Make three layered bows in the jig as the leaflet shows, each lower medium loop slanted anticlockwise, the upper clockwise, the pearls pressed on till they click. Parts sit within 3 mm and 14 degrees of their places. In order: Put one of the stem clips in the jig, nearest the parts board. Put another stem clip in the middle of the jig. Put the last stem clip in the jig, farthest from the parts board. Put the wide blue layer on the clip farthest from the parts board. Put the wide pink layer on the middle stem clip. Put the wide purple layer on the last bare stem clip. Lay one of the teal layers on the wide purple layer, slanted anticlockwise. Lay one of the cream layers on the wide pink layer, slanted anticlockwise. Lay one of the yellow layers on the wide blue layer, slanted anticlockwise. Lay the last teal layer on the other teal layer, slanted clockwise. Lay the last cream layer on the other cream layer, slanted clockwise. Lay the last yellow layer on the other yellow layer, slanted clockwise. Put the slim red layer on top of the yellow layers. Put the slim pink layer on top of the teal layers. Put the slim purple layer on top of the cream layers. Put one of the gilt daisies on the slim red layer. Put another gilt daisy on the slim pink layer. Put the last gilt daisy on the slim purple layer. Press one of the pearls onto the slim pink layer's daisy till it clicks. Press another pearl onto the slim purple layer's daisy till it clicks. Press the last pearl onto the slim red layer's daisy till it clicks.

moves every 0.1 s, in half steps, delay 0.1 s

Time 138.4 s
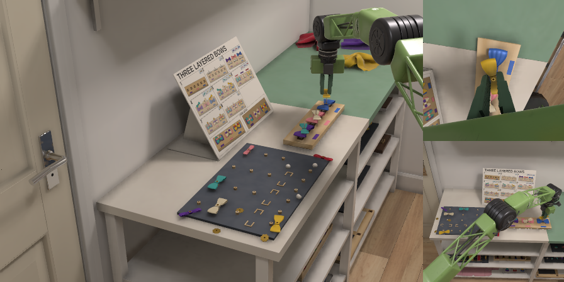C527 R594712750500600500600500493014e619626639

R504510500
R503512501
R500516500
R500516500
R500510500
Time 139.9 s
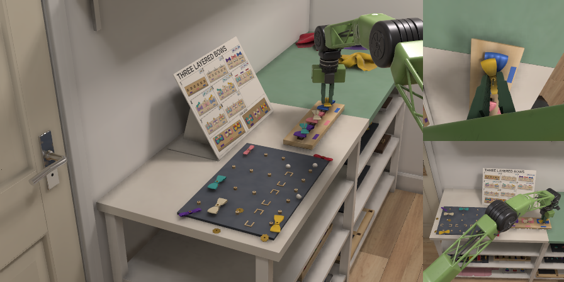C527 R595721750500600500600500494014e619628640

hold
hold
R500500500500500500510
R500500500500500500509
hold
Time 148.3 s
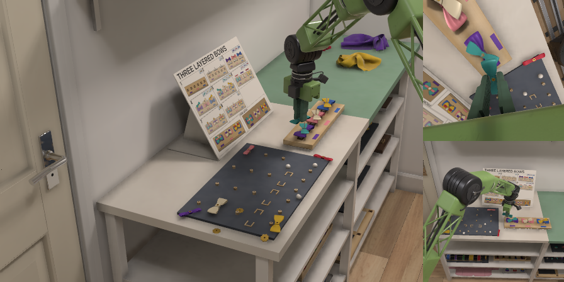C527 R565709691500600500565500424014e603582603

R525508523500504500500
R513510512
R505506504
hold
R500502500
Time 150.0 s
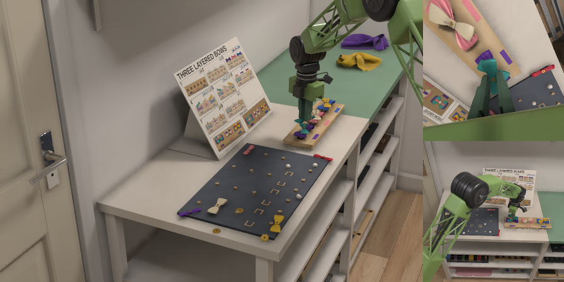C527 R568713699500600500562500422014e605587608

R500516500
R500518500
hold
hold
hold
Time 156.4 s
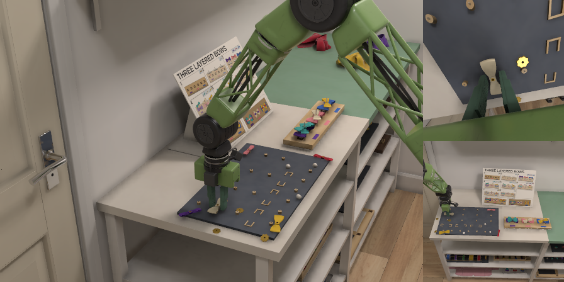C527 R497729598500600500589500454023e556575556

hold
R500500500
hold
hold
hold
R500488500
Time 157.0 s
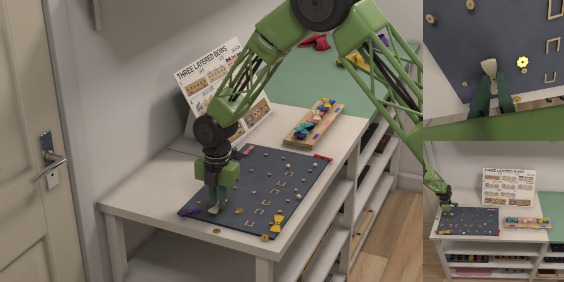C527 R497729598500600500589500454014e556575556

R503476505
R518468527500502500500
R538470552499506498500
R553476572500508500500
R557482581500508500500
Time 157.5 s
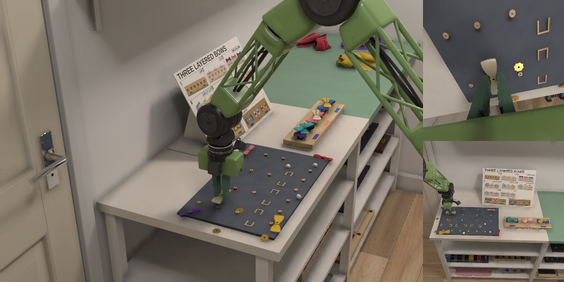C527 R501722604500600500588500452014e561572557

R559486584500508500500
R559488584500508500500
R561490584500508500500
R561490584502508499500
R559490584502508499500
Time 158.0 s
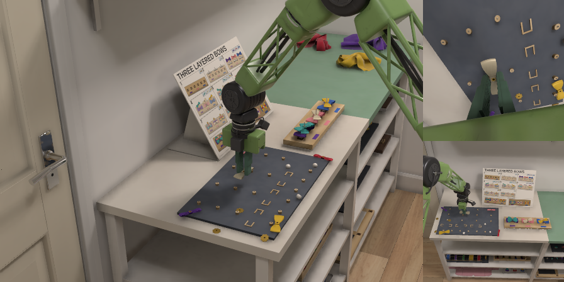C527 R517718627500600500584500445014e573572570

R559490584500508500500
R561492584500508500500
R559490584502508499500
R558490583502508499500
R559492584500508500500
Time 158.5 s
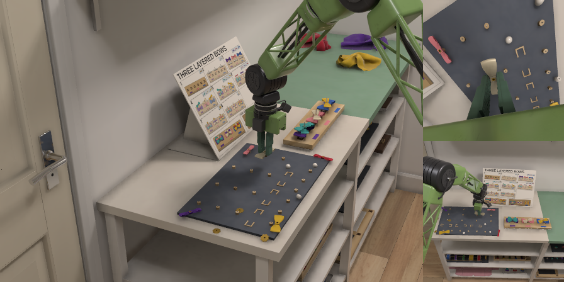C527 R534715650500600500579500439014e584574582

R561490584500508500500
R561490584500508500500
R559490584502508499500
R559492584502508499500
R558492583500508500500
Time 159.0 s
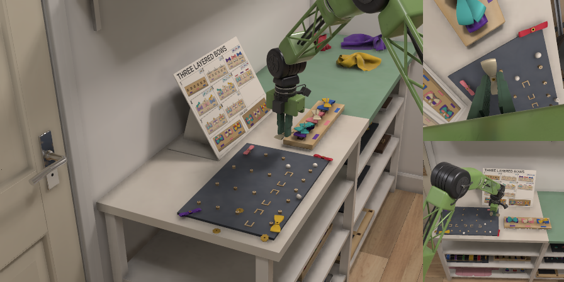C527 R551713674500600500574500433014e594578594

R561490584500508500500
R559492584502508499500
R559490584502508499500
R559490584502508499500
R559494584500508500500
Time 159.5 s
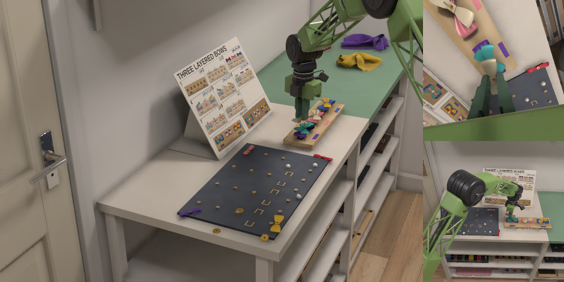C527 R567710697500600500569500427014e604586606

R556494579500508500500
R553498572502508499500
R543502561502506499500
R533508546500504500500
R522512529
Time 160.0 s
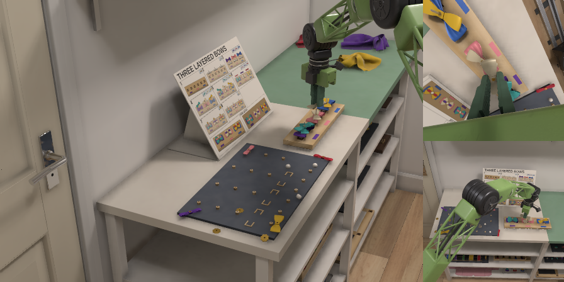C527 R582709718500600500563500423014e612596618

R511512517503502501500
R504508507
hold
hold
hold
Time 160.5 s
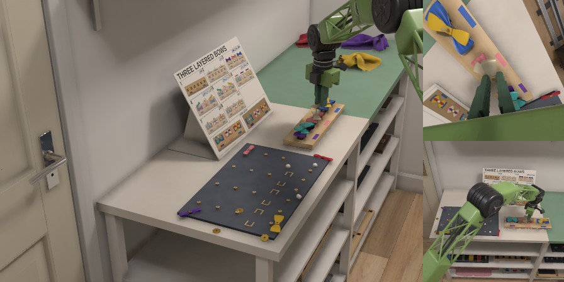C527 R585711722500600501562501422014e614599621

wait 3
R493502504497500499500
R488504506
R486508507497500499500
R488504506497500499500
R491508505496500497500
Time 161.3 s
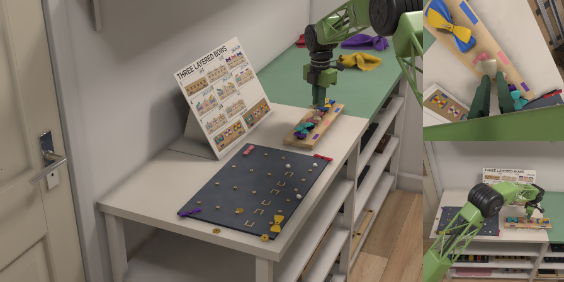C527 R583712723500600499562499422014e613602623

R495508503
R498506501
R500510500
R500516500498500501500
R500518500
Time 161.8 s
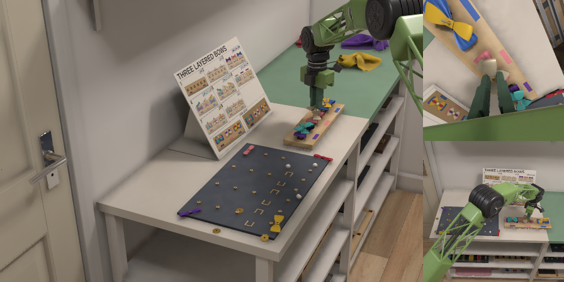C527 R581714724502600498562497422014e611604625

hold
hold
R500500500
hold
R500502500
R500510500
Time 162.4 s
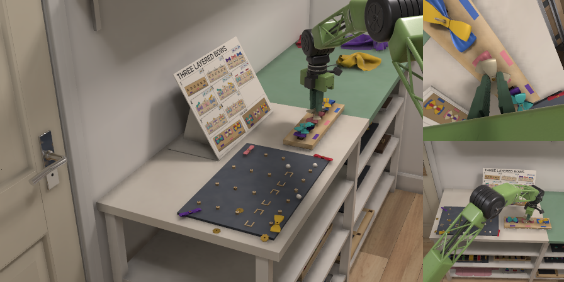C527 R581716724501600497562497422014e611606625

R500518500
R500518500
R500510500
hold
hold
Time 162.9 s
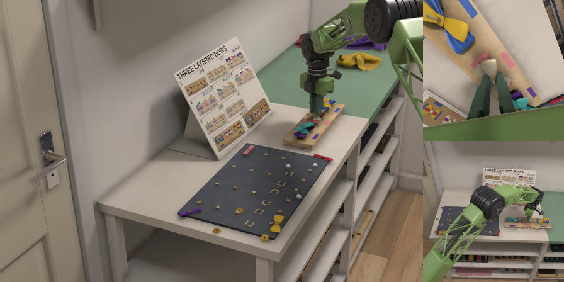C527 R581720724501600497562497422014e611607626

R500500500
hold
R500500500500500500510
R500500500500500500509
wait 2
R500498500
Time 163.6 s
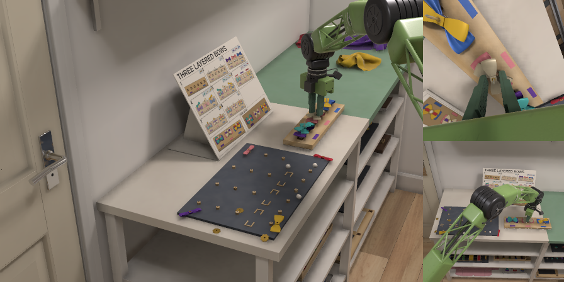C527 R581720724501600497562497422023e611607626

R500488500
R500478500
R500468500
R500466500
R500476500
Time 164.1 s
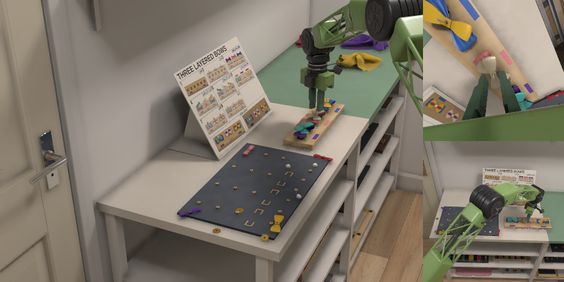C527 R581714724501600497562497422023e611605625

hold
hold
hold
hold
hold
R491492473500496500509
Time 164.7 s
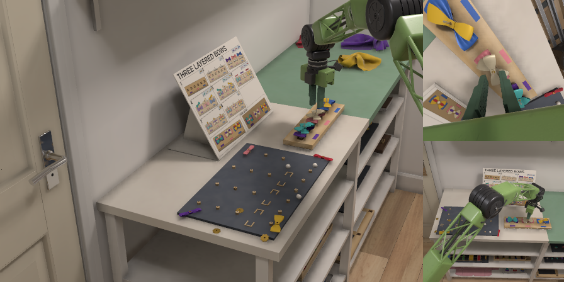C527 R581712724501600497562497422023e612604624

R482484442500492500500
R474482419502490499500
R471496409500490500500
R469502404500488500500
R471502403500488500500
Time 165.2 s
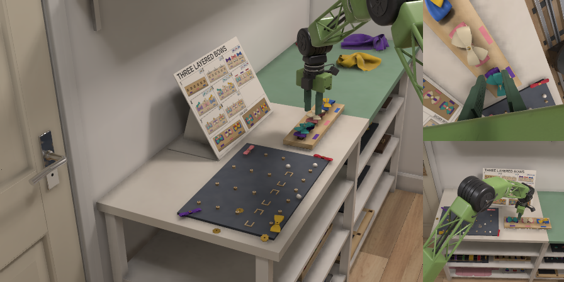C527 R575710705501600498568497427032e609592614

R468504402500488500500
R468506402500490500500
R469506404498490501500
R469504404498488501500
R469504404500488500500
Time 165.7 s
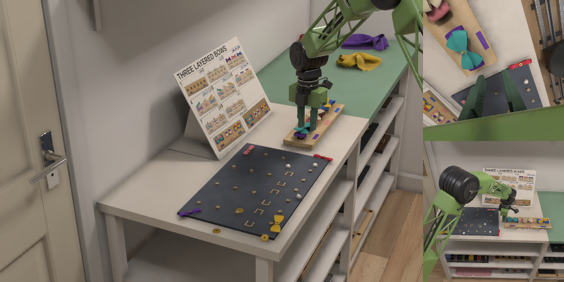C527 R567712678501600498576498435032e604578598

R468506402500488500500
R470506401498488501500
R471504403498488501500
R469504404500490500500
R467506405500490500500
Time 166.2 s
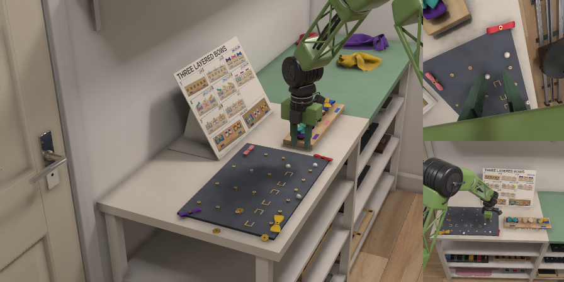C527 R558713651501600499583499444032e599568583

R469506404498488501500
R471504403498488501500
R468504402500488500500
R468506402500488500500
R469506404498488501500
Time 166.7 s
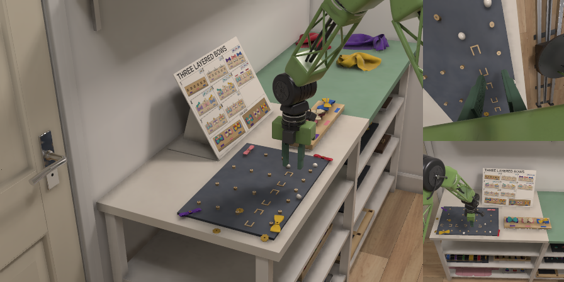C527 R549715624501600500589499454032e592561569

R469504404498488501500
R469506404500490500500
R468506402500490500500
R468506402499488503500
R469508404498488501500
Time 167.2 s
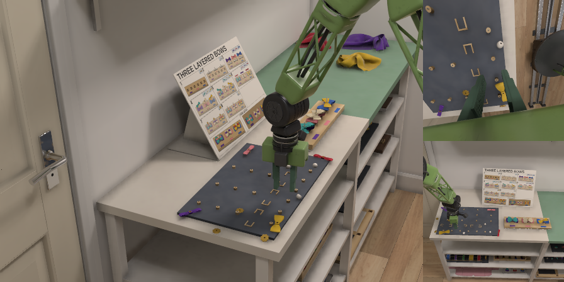C527 R540717597501600500593499464032e586556555

R471508409498490501500
R473512417500490500500
R481514431500492500500
R483514448498494501500
R490514467498496501500
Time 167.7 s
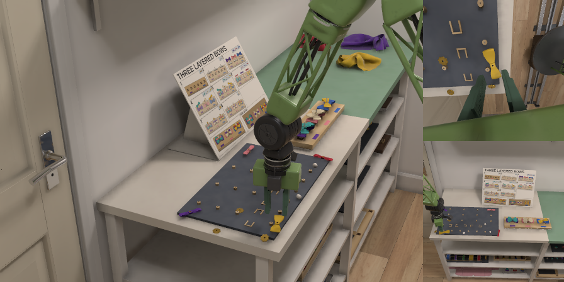C527 R533720574500600500596500472032e578555542

R494514483
R496510493500498500500
hold
hold
hold
hold
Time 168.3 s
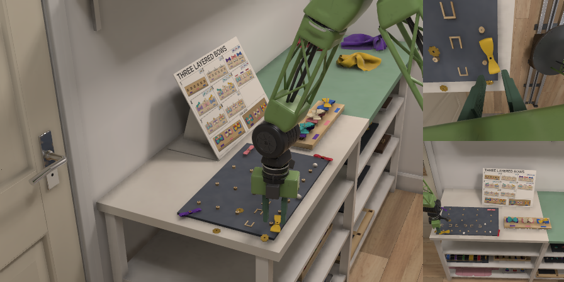C527 R532722571500600500597500474032e575556541

R504516503
R506532504498498501500
R504534503
R502524499
R499516498
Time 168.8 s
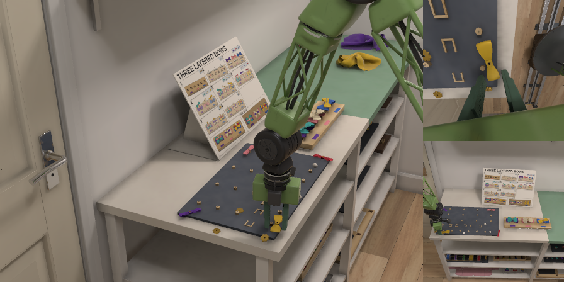C527 R533728571500600499597500475032e572559544

R500510500
R500504500
hold
hold
R500500500500500500468
hold
